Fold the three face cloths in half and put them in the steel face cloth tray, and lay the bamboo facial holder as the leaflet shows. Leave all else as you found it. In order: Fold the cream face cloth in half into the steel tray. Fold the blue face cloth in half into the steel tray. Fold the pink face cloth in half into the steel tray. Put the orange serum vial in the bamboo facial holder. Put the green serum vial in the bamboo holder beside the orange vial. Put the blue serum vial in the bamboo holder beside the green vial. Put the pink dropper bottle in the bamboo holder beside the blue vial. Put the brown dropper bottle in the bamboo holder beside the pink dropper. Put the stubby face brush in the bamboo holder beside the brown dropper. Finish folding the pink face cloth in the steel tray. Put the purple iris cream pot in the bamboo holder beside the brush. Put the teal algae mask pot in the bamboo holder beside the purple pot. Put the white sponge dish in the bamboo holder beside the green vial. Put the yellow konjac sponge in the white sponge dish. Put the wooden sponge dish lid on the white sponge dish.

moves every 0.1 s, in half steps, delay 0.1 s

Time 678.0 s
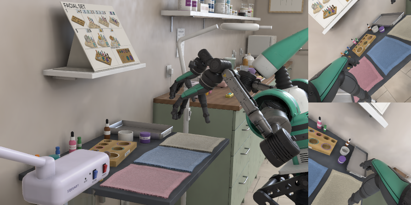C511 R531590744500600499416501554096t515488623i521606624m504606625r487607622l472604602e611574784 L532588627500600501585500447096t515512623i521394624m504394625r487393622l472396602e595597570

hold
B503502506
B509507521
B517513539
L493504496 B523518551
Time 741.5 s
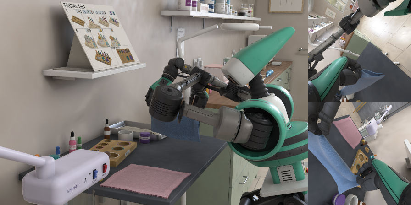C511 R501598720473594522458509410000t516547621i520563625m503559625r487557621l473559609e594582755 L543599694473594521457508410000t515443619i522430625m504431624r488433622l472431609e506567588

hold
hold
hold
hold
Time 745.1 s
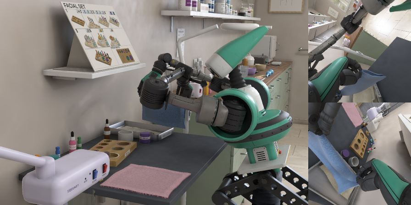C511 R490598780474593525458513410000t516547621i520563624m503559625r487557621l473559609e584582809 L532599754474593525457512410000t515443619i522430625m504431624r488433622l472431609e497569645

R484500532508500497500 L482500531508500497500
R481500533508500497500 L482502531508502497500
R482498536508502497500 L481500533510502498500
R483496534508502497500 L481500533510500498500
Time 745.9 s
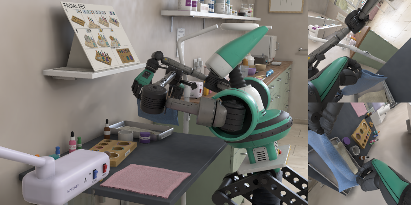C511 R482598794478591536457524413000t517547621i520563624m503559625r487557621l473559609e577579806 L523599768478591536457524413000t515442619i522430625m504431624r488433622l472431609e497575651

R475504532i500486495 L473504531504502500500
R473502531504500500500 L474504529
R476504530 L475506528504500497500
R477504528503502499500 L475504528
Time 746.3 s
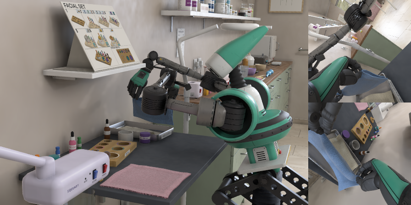C511 R477599801479590538457526414000t517547621i521563624m503559625r487557621l473559609e572578803 L518600774479590538457526414000t515442619i522430625m504431624r488433622l472431609e498577655

R477504528503502499500 L476504526503502499500
R477502527 L478504525
R481502524503500499500 L480504521503500499500
R483502520 L481502520503500499500
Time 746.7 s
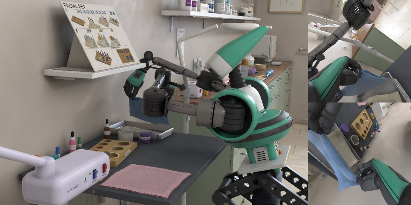C511 R471600807480590539456528414000t517547621i521563624m503558625r487557621l473559609e566577799 L512602780480590539456528415000t515442619i522430625m504431624r488433622l472431609e498580659

R484502519503502499500 L483502516
R486500515t502521489 L486502515
R493498510502500501500
hold
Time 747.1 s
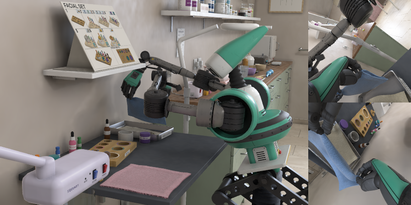C511 R468600811481590540456529415000t517547621i521563624m503559625r487557621l473559609e561575795 L509602784480589540456529415000t515442619i522430625m504431624r488433622l472431609e499582663

R500498500502500501500m501491496r500499500l500499500 L500498500502500501500
R501500498
hold
hold
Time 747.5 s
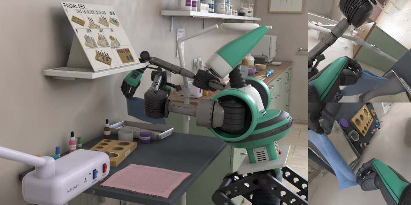C511 R468600811481589541456529415000t517547621i521563624m504559625r487557621l473558609e561575795 L509602784480589541456529415000t515442619i522430625m504431624r488433622l472431609e499582663

hold
hold
hold
hold
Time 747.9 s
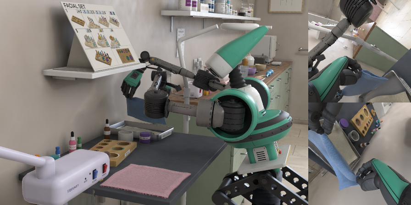C511 R468601811481589541456529415000t517547621i521563624m504559625r487556621l473558609e561575795 L509602784480589541456529415000t515442619i522430625m504431624r488433622l472431609e499582663

hold
hold
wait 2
R500502500 L501504498
R501508498 L501508498
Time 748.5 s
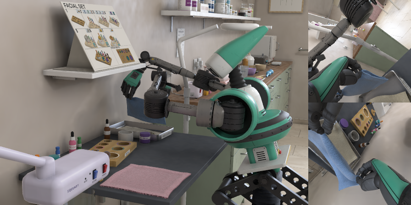C511 R468601811481589541456529415000t517547621i521563624m504559625r487556621l473558609e561575795 L509602784480589541456529415000t515442619i522430625m504431624r488433622l472431609e499582663

R501512498 L501512498
R501512498 L501512498
R499514497 L501514498498500499500e499500497
R499514497 L501514498e499500497
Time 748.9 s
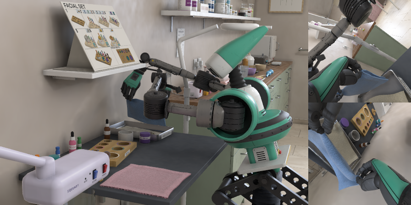C511 R468603811481589541456529415000t517547621i521563624m504559625r487556621l473558609e562577796 L509605784480589541456529415000t515442619i522430625m504431624r488433622l472431609e499583662

R499516497 L499514497e498504495
R499516497 L500516496
R500516496497500501500 L500516496
R499516493 L499516493
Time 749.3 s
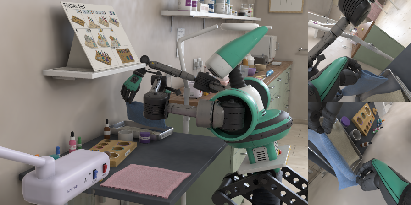C511 R468606811481589541456529415000t517547621i521563624m504559625r487556621l473558609e562579797 L509608783481589540456529415000t515442619i522430625m504431624r488433622l472431609e499584662

R497516492 L497516492
R496516491 L496516489497500501500
R495516488497500501500 L495516488
R496516487 L496516487497500501500
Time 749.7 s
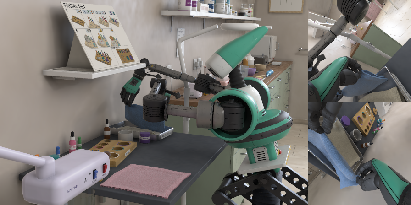C511 R467610809480590540456528415000t517547621i521563624m504559625r487556621l473558609e563580797 L508612782480590540456528415000t515442619i522430625m504431624r488433622l472431609e498586660

R496516487497500501500 L494516486497500501500
R494516486496500503500 L494514486497500501500
R492514485 L492514485497500501500
R494516486497500501500 L494516486497500501500
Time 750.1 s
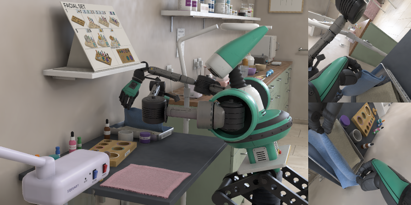C511 R466613807480590538456526414000t517547621i521563624m504559625r487556621l473558609e563583798 L507615779480590538456526414000t515442619i522430625m504431624r488433622l472431609e497587658

R493516483497500501500 L493516483496500503500
R493516483496500503500 L493516483
R493514483 L495516484497500501500
R494516486496500503500 L495516484496500500500
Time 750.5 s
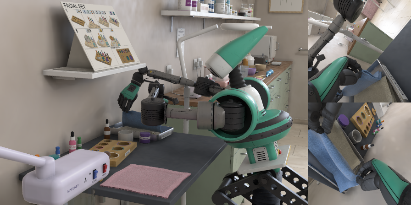C511 R464617803479591536455524414000t517547621i521563625m504559625r487556621l473558609e562585798 L505619775479591536456524414000t515442619i522430625m504431624r488433622l472431609e497588655

R493516483 L493514483495500502500e497496487
R495514484496500503500 L492512485496500503500e497494487
R493512483496500503500 L492510485496500503500
R492514485496500503500 L493514483496500503500
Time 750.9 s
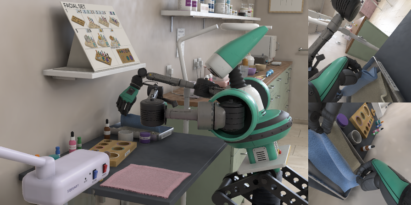C511 R462621799477591534455521413000t517547621i521563625m504559625r487556621l473558609e562587798 L503622772478591534455521413000t515442619i522430625m504431624r488433622l472431609e496588652

R493514483496500503500 L493514483496500503500
R493512483495500502500 L493512483496500503500
R494510486 L495510484495500502500
R495512484496500503500 L495510484
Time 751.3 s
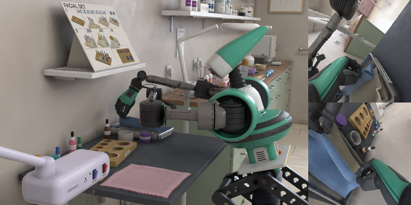C511 R461624796476592531455517413000t517547621i521563625m504559625r487556621l473558609e562589797 L502625768476592531455518413000t515442619i522430625m504431624r488433622l472431609e496589649

R494512486496500503500i499485495 L494510486497500501500
R494512486496500503500 L494510486496500503500
R494510486 L494510486
R496510487497500501500 L494510486497500501500
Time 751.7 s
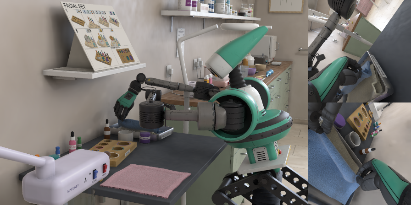C511 R459627793475592529454515412000t517547621i521563625m504559625r487556621l473558609e562590797 L500628765475592529455515412000t515442619i522430625m504431624r488433622l472431609e495589647

R495508488496500503500 L496508487496500500500
R495508488496500503500 L496508489495502502500
R496508489 L496506489
R496508489497500501500 L495506488499500502500
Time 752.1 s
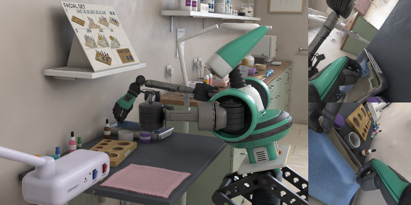C511 R458629790473593527454512412000t517548621i520563625m504559625r487556621l473558609e561592797 L499630762474593526454512412000t515442619i522430625m504431624r488433622l472431609e495590646

R496506491 L496506491499498502500
R496504491497500501500 L497506492497500501500
R498502495
hold
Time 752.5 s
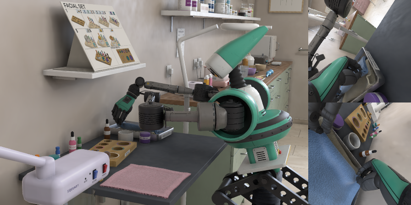C511 R457630788473593525454510412000t517548621i520563625m504559625r487556621l473558609e561593796 L498631760473593525454511412000t515442619i522430625m504431624r488433622l472431609e495590644

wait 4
R502498501
hold
hold
hold
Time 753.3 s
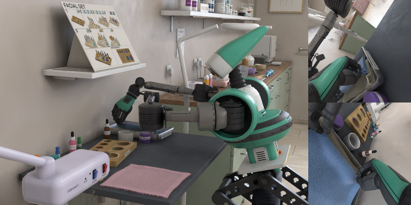C511 R457630788473593525454510412000t517548621i520563625m504559625r487556621l473558609e561593796 L498631760473593525454510412000t515442619i522430625m504431624r488433622l472431609e495590644

hold
R502500496 L502498496499500502500
R501500494499500502500 L501498494
R502500492496500503500 L501498494496500503500
R500498491 L500498491
R500498491496500503500 L500498491496498503500
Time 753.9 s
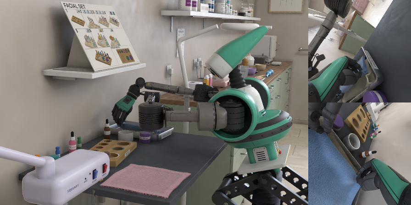C511 R457631787472593524454509412000t517548621i520563625m504559625r487556621l473558609e561593796 L498631759472593524454509412000t515442619i522430625m504431624r488433622l472431609e495590644

R501498489 L500498491496498503500
R502500492496500503500 L501498494
R503500495 L501498494497500501500
hold
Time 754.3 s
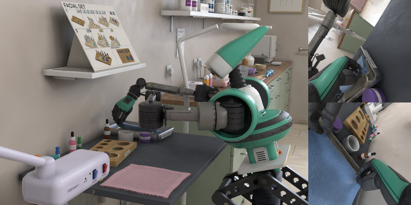C511 R457631785471593522454506411000t517548621i520563625m504559625r487556621l473558609e562594797 L498631757471593522454506411000t515442619i522430625m504431624r488433622l472431609e495589643

R501498498
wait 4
Rt501511494i500489496m500495497r500503500l500503501 Lt502494496i499513497m500504499
Rt499494501i500497499m500502499r500507500l500507501 Lt500515503i499507499m500502500r500499500l500499500
Rt498481503i500503500m500507500r500509500l500508500 Lt500530505i499502500m500500501r500498500l500498500
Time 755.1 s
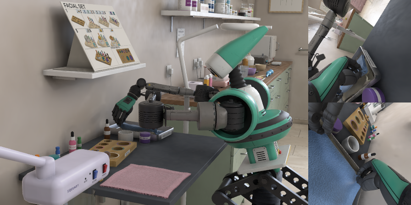C511 R457631784470593521454505411000t517547621i521563625m504559625r487557621l473559609e562594797 L498631757471593521454505411000t515443619i522430625m504432624r488433622l472431609e495588643

Rt498479504i500504501m501508501r500507500l500507500 Lt500531504
Rt499483503r500504500 Lt500521502
Rt500494501m500502500 Lt500508500
Rt501500500 Lt500501500
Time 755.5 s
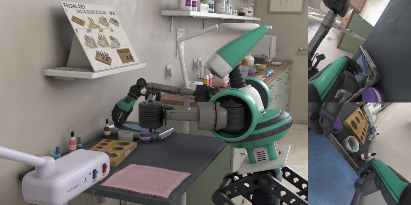C511 R457631784470593521454505411024t515527625i521566625m504566626r487566621l473568610e562594797 L498631757471593521454505411027t515474624i521432625m504432625r488431622l472429609e495588643

Rt500502500
hold
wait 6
R498496495 L499494493
R495494488 L496490487e499490488
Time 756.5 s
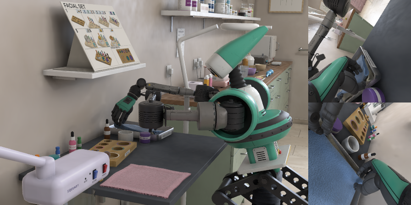C511 R457631784470593521454505411024t515527625i521567626m504567625r487567621l473568610e562594797 L498631757471593521454505411028t515475624i521432625m504432625r488431622l472429609e495588643

R495488484 L495486484
R497484483 L497484485
R498478486 L500478487
R502472487 L503474490
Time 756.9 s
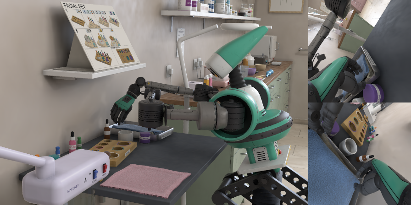C511 R456628781470593521454506411024t515527625i521567626m504567625r487567621l473568610e561593796 L497628754470593521455505411028t515475624i521432625m504432625r488431622l472429609e495587640

R507470490 L507474490
R513472491 L513474491
R521476490 L521474490
R526478489 L523478489
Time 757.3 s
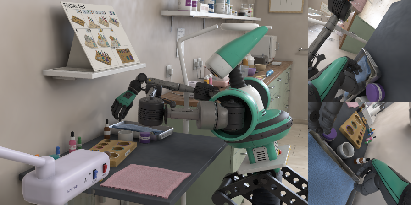C511 R458622779470593521454505411024t515527625i521567626m504567625r487567621l473568610e562591797 L499622752470593521454505411028t515475624i521432625m504432625r488431622l472429609e495585638

R526480489 L526482489
R525482490 L526482489
R523484489 L523482489e501484489
R522484491 L520484492
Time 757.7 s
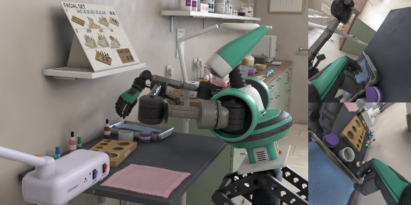C511 R463618777470593521454506411024t515527625i521567626m504567625r487567621l473568610e566590800 L504618749470593521454505411028t515475624i521432625m504432625r488431622l472429609e495582636

R518486491 L517488493
R514488494 L516490495
L509492496
R503496499
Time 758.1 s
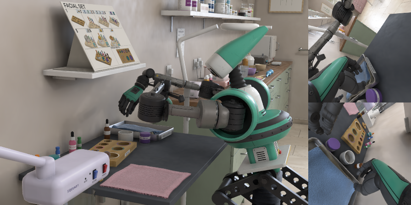C511 R467616775470593521454506411024t515527625i521567626m504567625r487567621l473568610e569590802 L508616748470593521454505411028t515475624i521432625m504432625r488431622l472429609e495580635

hold
hold
R509498491499498502500t500495500i500505500m500505500r500505500l500505500 L510500494498500499500t500506500i500493500m500493500r500493500l500493500
R519498480497496501500t500489500i500510500m500510500r500511500l500511500e515496510 L521498486497498496500t500511500i500489500m500489500r500489500l501491500
R528498472497496501500t500488500i500511500m500511500r500512500l500512500 L528496480496496496500i500490500l501492500
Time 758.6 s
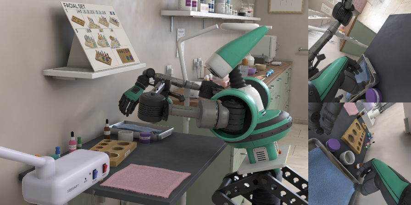C511 R468616775470593521454505411026t515526625i521568626m504568625r487568621l473570610e570590803 L508616747471594520455505411031t515476624i521430625m504430625r488430622l472427609e495580635

R531498466497496501500 L530494477494496495500l500495500
R534500464497496501500 L532494476493496492500
R534500464496494500500 L533496474491496491500e503486490
R534498464496494500500i500501500m500501500 L533496474493496492500
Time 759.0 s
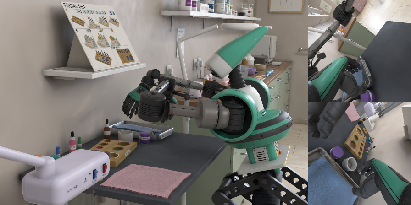C511 R474615768468593518457503410049t515515625i521579626m504579625r487579621l473581610e574590805 L515615742474595516457503410050t515486624i521421625m504421625r488420622l473419609e495579633

R533498465497496501500 L532496476492496494500
R529502470497496501500 L529496479494496495500
R521500477 L522496484496498496500
R512498486497498501500 L512498490497500496500
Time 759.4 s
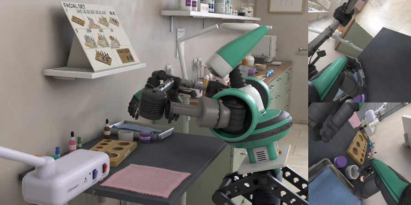C511 R480615761467593516460501408050t515514625i521579626m504579625r487580621l473582610e578590807 L521615738478597510460501408050t515486624i521421625m504421625r488420622l472418609e496576631

hold
hold
L500500500
hold
B497504500
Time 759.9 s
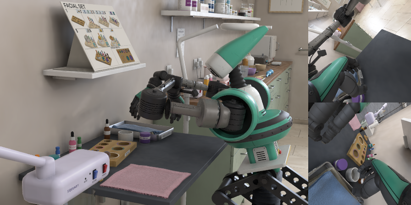C511 R482615759467593514461500408050t515514625i521579626m504580625r487580621l473582610e579590808 L523614736480598509460500408050t515486624i521421625m504421625r488420622l472418609e496576631

B493511500
R502498496 B488520500
B483528500
B478536500
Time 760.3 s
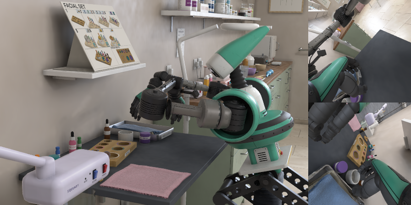C511 R483616755467593513461499408050t515514625i521579626m504580625r487580621l473582610e580590803 L524615732480598508460500408050t515486624i521421625m504421625r488420622l472418609e497576626

B475541500
B472545500
B470548500
B469550500
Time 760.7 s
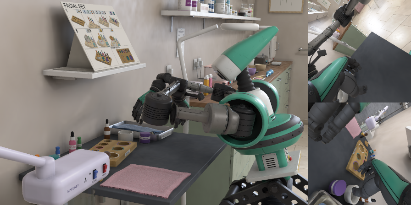C511 R486615734467593514461500408050t515514625i521579626m504580625r487580621l473582610e584590783 L527614712480598509460500408050t515486624i521421625m504421625r488420622l472418609e500576606

B469550500
B470549500
B472546500
B474542500
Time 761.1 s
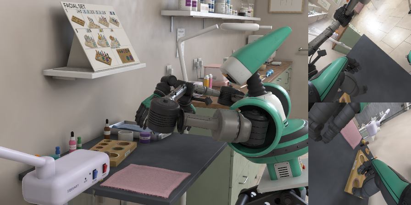C511 R491615710467593514461500408050t515514625i521579626m504580625r487580621l473582610e588590759 L532614687480598509460500408050t515486624i521421625m504421625r488420622l472418609e505576582

B477536500
B481530500
B486523500
B491515500
